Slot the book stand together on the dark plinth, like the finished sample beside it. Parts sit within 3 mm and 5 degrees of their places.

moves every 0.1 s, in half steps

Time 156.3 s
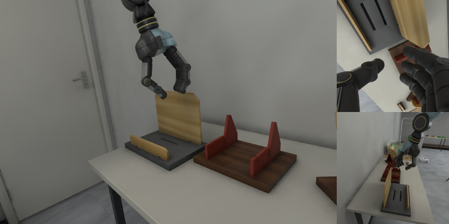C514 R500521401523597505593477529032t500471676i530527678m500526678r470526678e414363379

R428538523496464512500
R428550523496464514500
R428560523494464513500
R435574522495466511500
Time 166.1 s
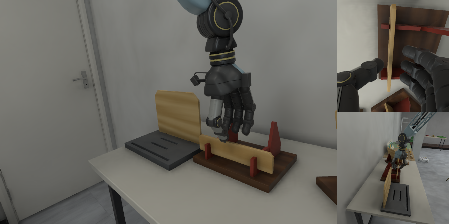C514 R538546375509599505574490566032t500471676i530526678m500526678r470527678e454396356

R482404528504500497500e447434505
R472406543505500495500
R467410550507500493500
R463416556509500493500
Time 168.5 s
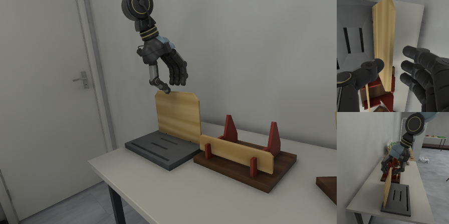C514 R503522432529592525569462561032t500471676i530527678m500526678r470527678e421367375

R502562502
R500564500
R498556498
R500544500
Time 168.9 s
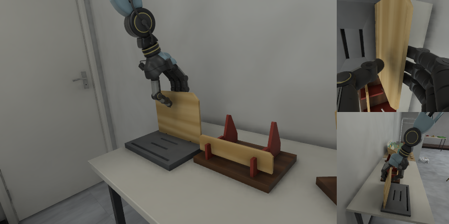C514 R503534432530592525569461561032t500471676i530527678m500526678r470527678e429374378

R500524500
hold
hold
hold
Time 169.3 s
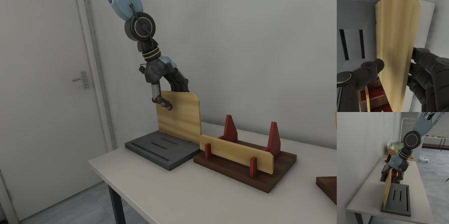C514 R503536432530592525569461561032t500471676i530527678m500526678r470527678e431376378

hold
Rt500512499i500493500m500493500r500493500
Rt500522492
Rt500522491i500493500m500493500r500493500
Rt500521491r500496500
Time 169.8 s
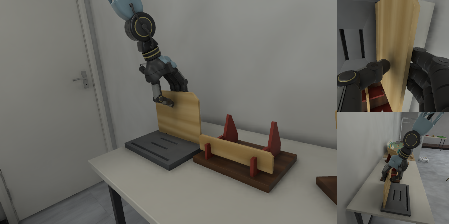C514 R503536432530592525569461561010t500487671i530520678m500520678r470521678e431376378

Rt500517492
Rt500515493
Rt500515493i500497499m500497499r500498499
Rt500514492i500494498m500494498r500495498
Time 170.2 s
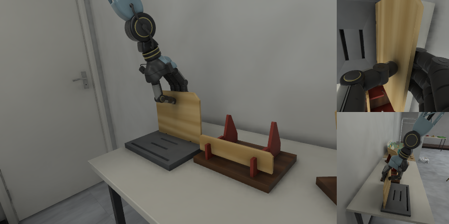C514 R504536432530592525569461561001t500498667i530522679m500522679r470522679e431376378

Rt500514492i500490496m500491497r500492497
Rt500513493i500488496m500488496r500489497
Rr500488496
Ri500488496m500488496
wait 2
R498478500
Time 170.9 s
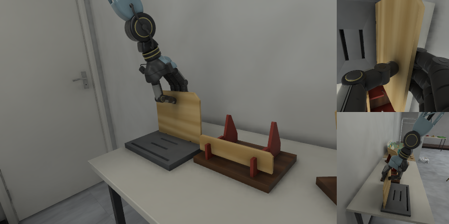C514 R503536432530592525569461561000t500499667i530522679m500522679r470522679e431376378

R500454500500502502500
R509424495
R520410486500500502500
R540406475498500504500
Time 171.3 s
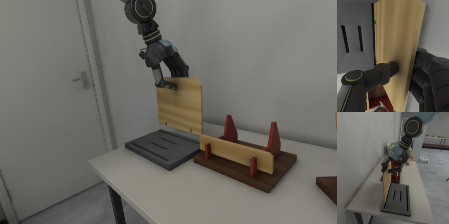C514 R506521430529592525569462561000t500499667i530522679m500522679r470522679e424369375

R553414462495500505500
R570426455493500507500
R579436450493500509500
R586448444491500509500
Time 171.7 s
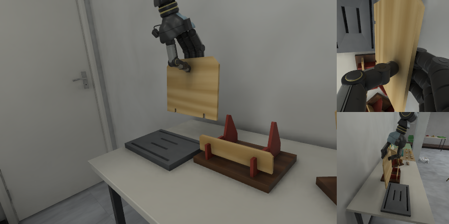C514 R520506421524595520571469563000t500499667i530522679m500522679r470522679e423367368

R588460445491500511500
R590470443491500511500
R592478439491500509500
R593492437491500509500
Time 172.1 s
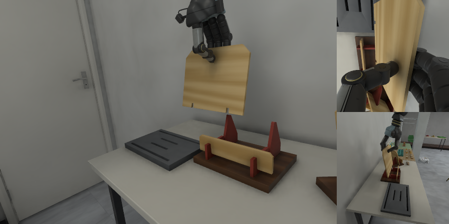C514 R539501408516598514573479565000t500499667i530522679m500522679r470522679e432373366

R592506439491500509500
R588528443493500507500
R579548448493500505500
R560566453
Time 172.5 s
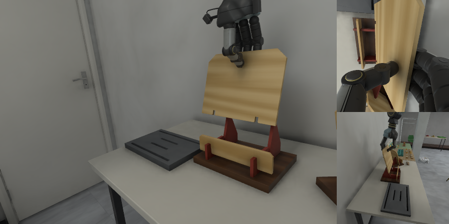C514 R556508396510599509574487566000t500499667i530522679m500522679r470522679e446387364

R543574465498500500500
R519566474
R504548484
R497524494
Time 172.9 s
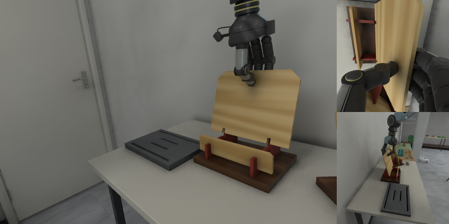C514 R560521391510599508574487566000t500499667i530522679m500522679r470522679e454396362

R498506500
hold
hold
R500500502498500502500
R500504502
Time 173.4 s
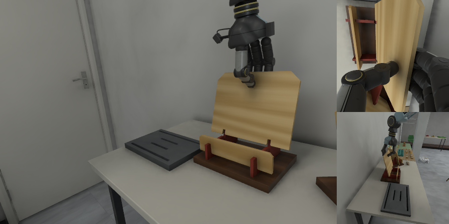C514 R560521391510599508574487566000t500499667i530522679m500522679r470522679e454397363

R499508504498500502500
R500508500
R498508500
R496510498
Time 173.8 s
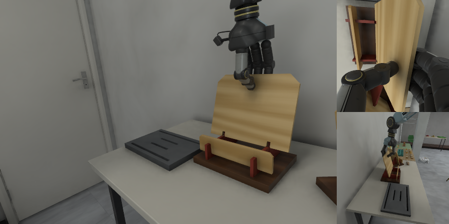C514 R560523392509599507574488566000t500499667i530522679m500522679r470522679e455398364

R496510498
R498510498
R498510498
R496510498
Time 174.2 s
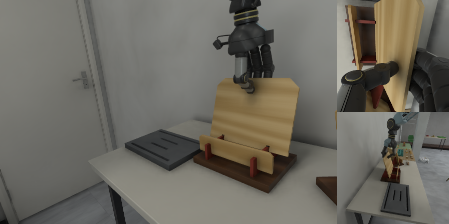C514 R559526391509599507574488566000t500499667i530522679m500522679r470522679e455399363

R496508498
R496508498
R496508498
R496510498
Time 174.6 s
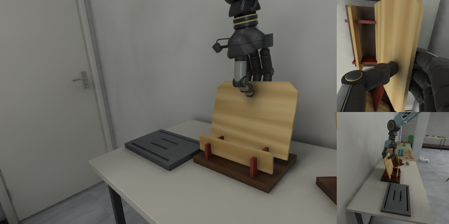C514 R559528391509599507574488566000t500499667i530522679m500522679r470522679e456399363

R496510498
R496510498
R496508498
R496508498
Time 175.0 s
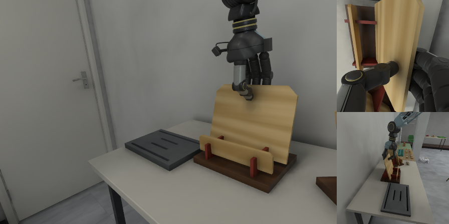C514 R558530390509599507574488566000t500499667i530522679m500522679r470522679e456400363

R496508498
R498510498
R498508498
hold
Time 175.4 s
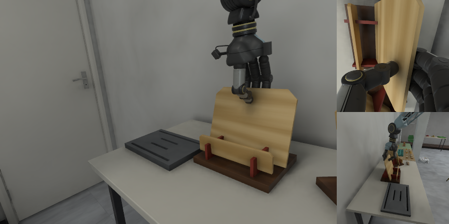C514 R558532390509599507574488566000t500499667i530522679m500522679r470522679e456400363

hold
Rt500489501i500507499m500507499r500507499
Rt500492499i500505499m500505499r500505499
Rt500492498i500505499m500505499r500505499
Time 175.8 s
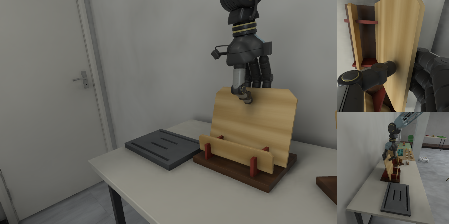C514 R558532390509599507574488566009t500493667i530526678m500526678r470526678e456400363

Rt500490500i500508500m500508500r500508500
Rt500482506i500505500m500505500r500505500
Rt500483508i500503500m500503500
Rt500488507
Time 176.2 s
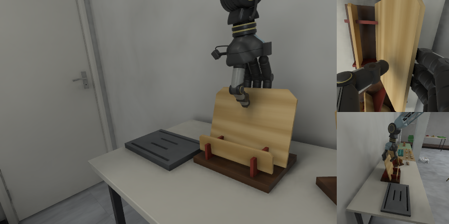C514 R558532390509599507574488566030t500478671i530531678m500531678r470531678e456400363

Rt500492505
Rt500495503
hold
Rt500498501
hold
R500498500t500495501
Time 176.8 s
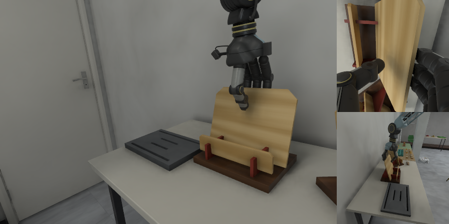C514 R558532390509599507574488566036t500472675i530531678m500531678r470531678e456400363

R505482505t500493501i500502500m500502500r500502500
R511460511
R516436516
R516422518
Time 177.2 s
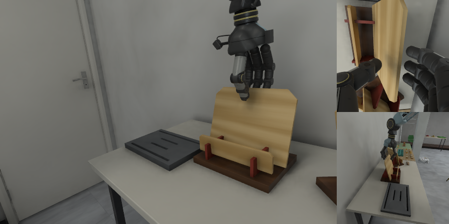C514 R560523392510599507574488566043t500466676i530533678m500533678r470533678e455399364

R500416512
R477418505498500502500
R456428494
R445444489
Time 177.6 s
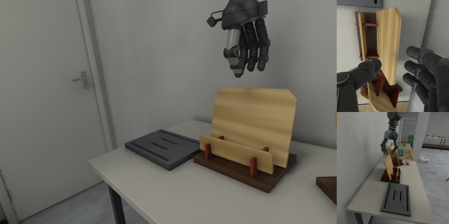C514 R555507392509599506574489566044t500466676i530533678m500533678r470533678e448390364

R451462488
R465474489
R480486495
hold
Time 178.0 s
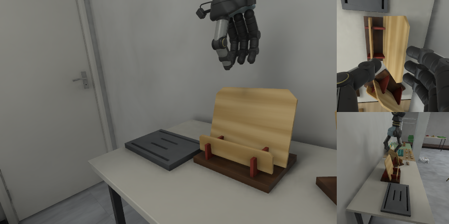C514 R548503391509599506574489566044t500465676i530533678m500533678r470533678e441381362

hold
hold
hold
hold
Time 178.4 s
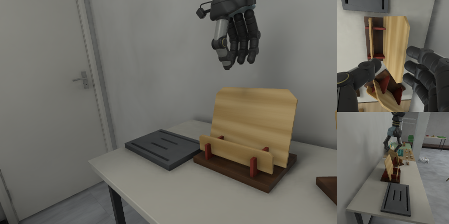C514 R548503391509599506574489566044t500465676i530533678m500533678r470533678e442381362

hold
hold
hold
hold
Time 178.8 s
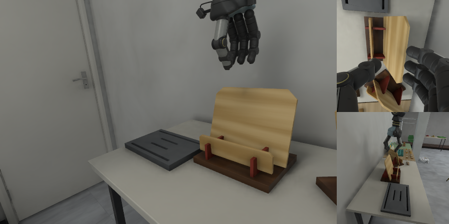C514 R548503391509599506574489566044t500465676i530533678m500533678r470533678e442382362

hold
hold
hold
hold
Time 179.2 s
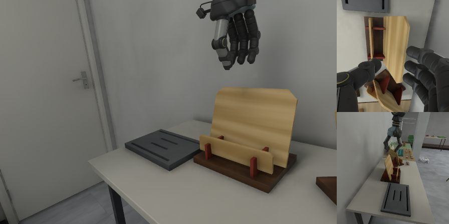C514 R548503391509599506574489566044t500465676i530533678m500533678r470533678e442382362

done
